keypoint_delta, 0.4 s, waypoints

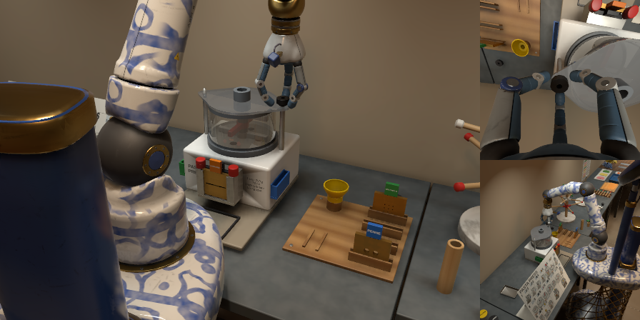R 89 391 990, -1 100 0, -67 -1 75, 37, tips 0 -26 147, 23 13 147, -22 13 146. Base. Camera 654, -1 48 88, 100 2 0

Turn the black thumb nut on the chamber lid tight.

R499500500453500483549501519t500500500i500500500m501500500 B500500500
